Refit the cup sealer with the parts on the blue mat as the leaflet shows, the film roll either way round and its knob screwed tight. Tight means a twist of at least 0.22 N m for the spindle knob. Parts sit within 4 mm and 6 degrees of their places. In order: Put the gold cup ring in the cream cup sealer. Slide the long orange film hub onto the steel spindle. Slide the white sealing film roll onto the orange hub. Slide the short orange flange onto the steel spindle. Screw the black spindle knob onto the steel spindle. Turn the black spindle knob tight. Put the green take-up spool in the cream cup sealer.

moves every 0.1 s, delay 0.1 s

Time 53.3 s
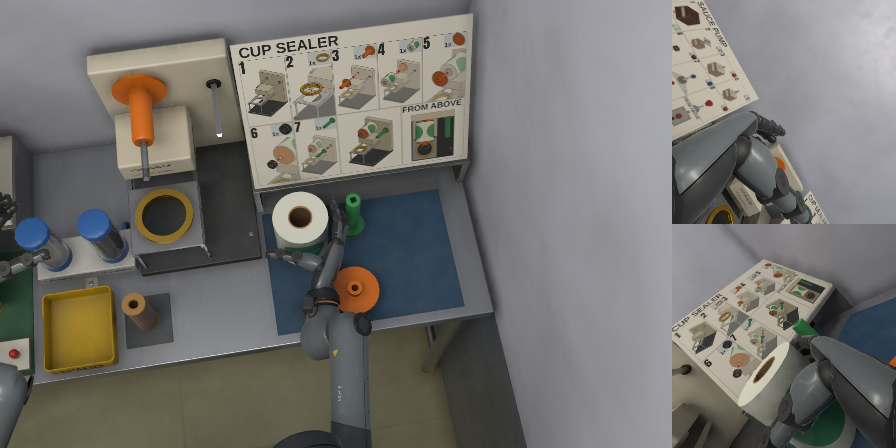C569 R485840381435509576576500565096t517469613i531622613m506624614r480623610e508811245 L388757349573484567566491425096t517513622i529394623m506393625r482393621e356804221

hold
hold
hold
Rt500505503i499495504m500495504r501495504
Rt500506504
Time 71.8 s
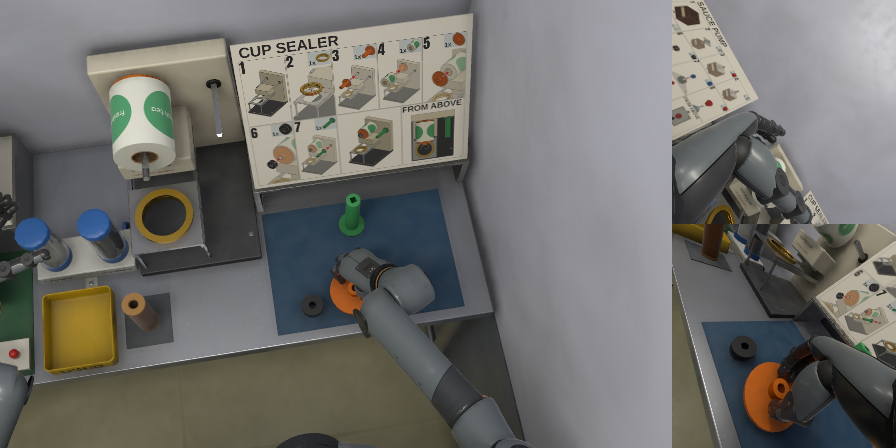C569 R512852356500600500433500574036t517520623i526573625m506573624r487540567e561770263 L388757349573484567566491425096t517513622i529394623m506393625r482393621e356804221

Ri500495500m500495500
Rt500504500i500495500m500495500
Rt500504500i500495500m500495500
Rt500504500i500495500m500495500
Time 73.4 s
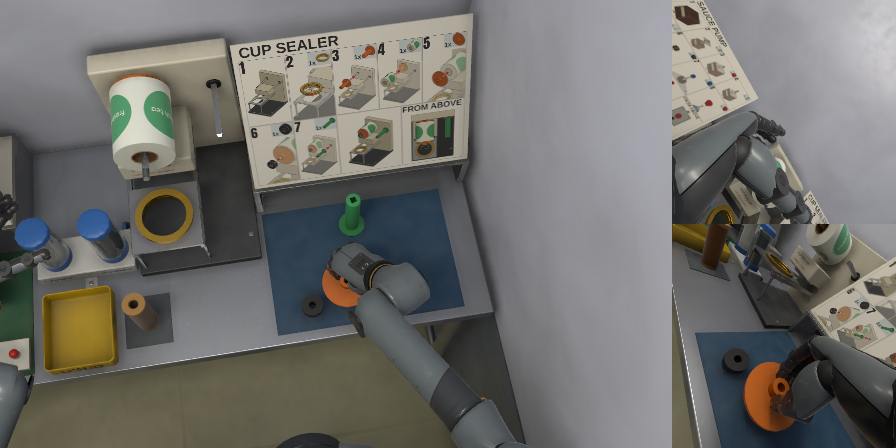C569 R507845358499599511430492571020t517526623i525564625m506561624r487541560e562770261 L388757349573484567566491425096t517513622i529394623m506393625r482393621e356804221

R458479515525491502500t502514497m500495498r500501497
R454478515527490502500t502516496i499491498m500494498
R453478514528491501500i499490497m500493497
R452476511527492500500r500501499
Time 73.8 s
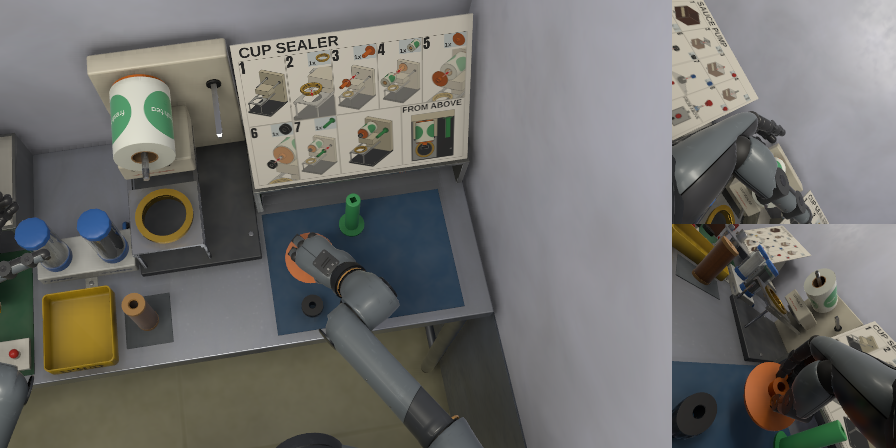C569 R489836366492589546422466552019t517527623i525564625m506561624r487541557e555781257 L388757349573484567566491425096t517513622i529394623m506393625r482393621e356804221

R451475508527493500500
R451474507527494500500
R452473505526494499500
R452472503524495498500
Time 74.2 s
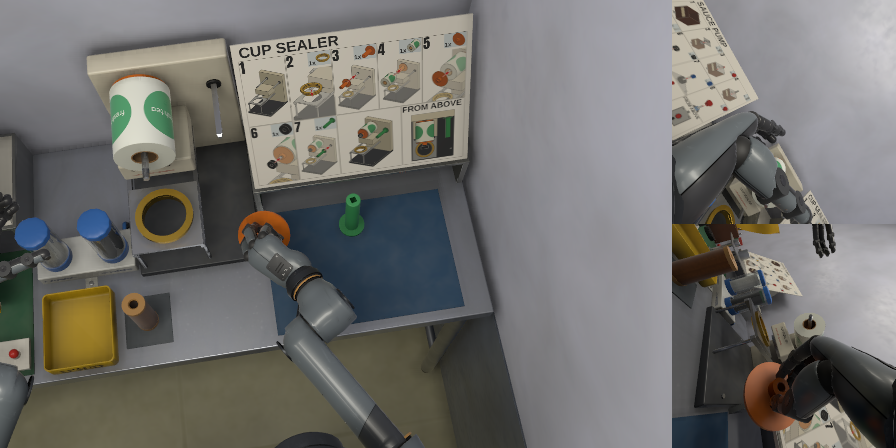C569 R467824370487564575418451528019t517527624i525564625m506560624r486542557e541797253 L388757349573484567566491425096t517513622i529394623m506393625r482393621e356804221

R453471502524496498500
R453470501524497498500
R453470500523498497500
R454470499521498497500
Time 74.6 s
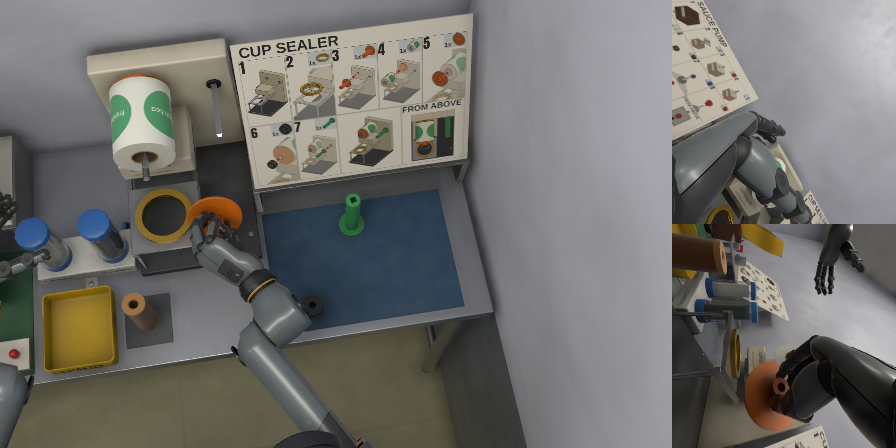C569 R447810372484535592415448505019t517527624i525564625m506560624r486542557e524808252 L388757349573484567566491425096t517513622i529394623m506393625r482393621e356804221

R456471498520499497500
R462474498518499497500
R469479498515500497500
R479485498510500498500
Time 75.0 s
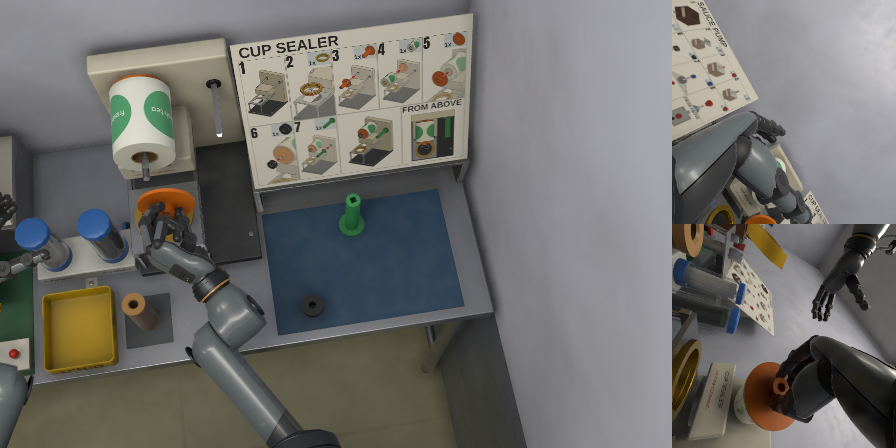C569 R429797371484508598412453490019t517527624i525564625m506560624r486542557e508813253 L388757349573484567566491425096t517513622i529394623m506393625r482393621e356804221

R487491498506500499500
R494495499
hold
hold
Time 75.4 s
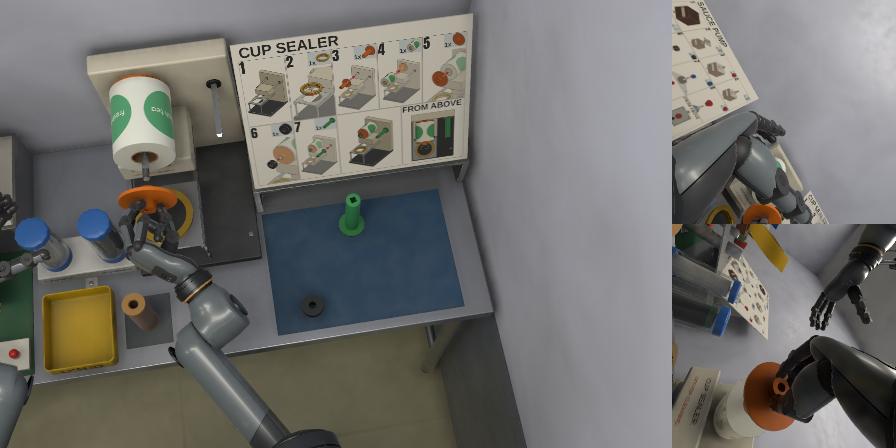C569 R424793371485501599411456487019t517527624i525564625m506560624r486542557e502814254 L388757349573484567566491425096t517513622i529394623m506393625r482393621e356804221

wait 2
R500500500m500495498r500501500
R500499502
R500499504500499500500
R500499506
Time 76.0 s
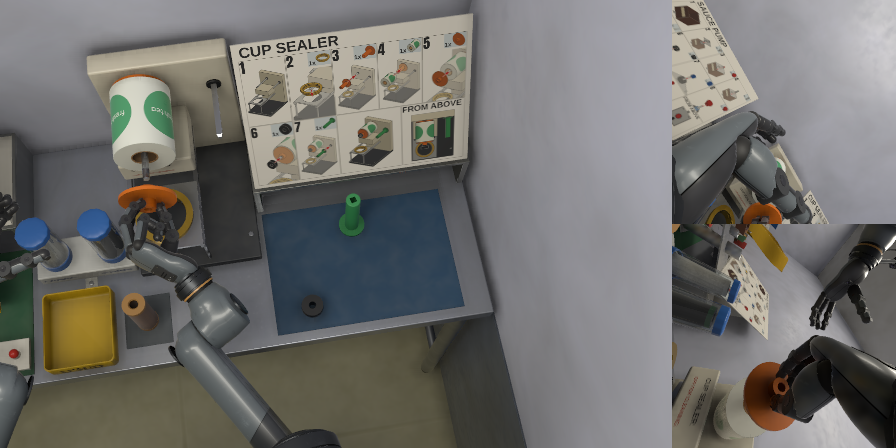C569 R424793371484501599412455486019t517527624i525564625m506560624r486543556e502814254 L388757349573484567566491425096t517513622i529394623m506393625r482393621e356804221

R499499506500499500500
R499499506
R500499505499499500500
R500499505
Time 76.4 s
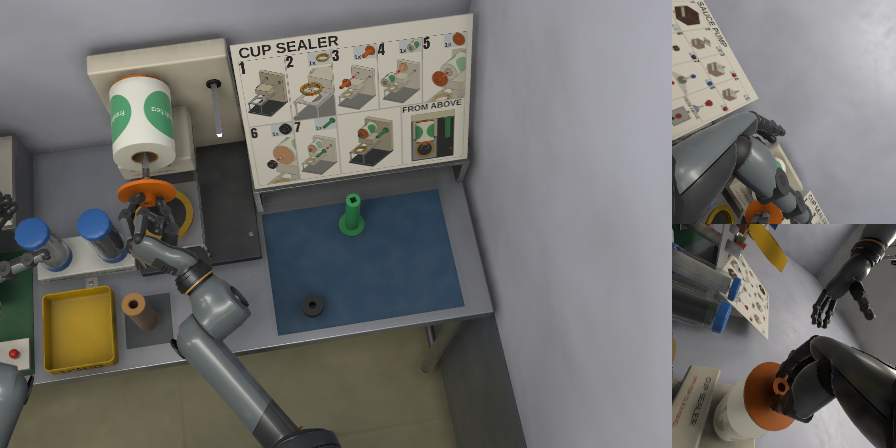C569 R423793374483501599412455485019t517527624i525564625m506560624r486543556e503814258 L388757349573484567566491425096t517513622i529394623m506393625r482393621e356804221

R499499506
R499500506
R499500505
R499500505
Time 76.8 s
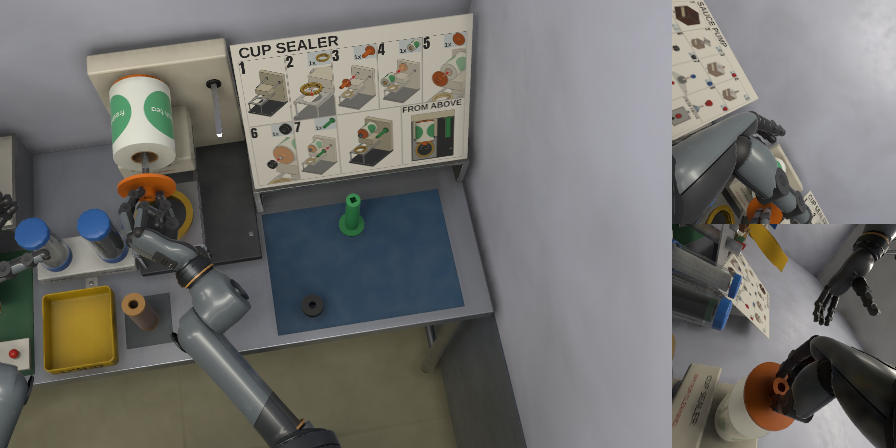C569 R423793376483502598412455485019t517527624i525564625m506560624r486543556e503814261 L388757349573484567566491425096t517513622i529394623m506393625r482393621e356804221

R499499505
R500500504
hold
R500500500
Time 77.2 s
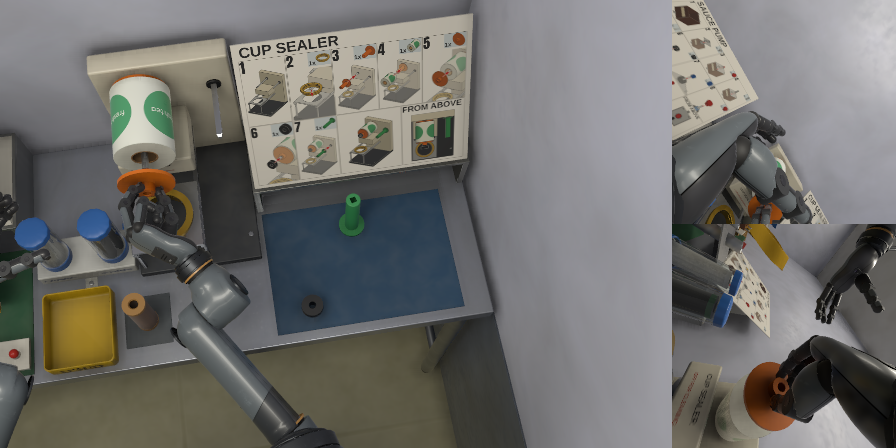C569 R423793378482502598412455485019t517527624i525564625m506560624r486543556e503814263 L388757349573484567566491425096t517513622i529394623m506393625r482393621e356804221

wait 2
R500500503
R499499508
R498499516
R496499524
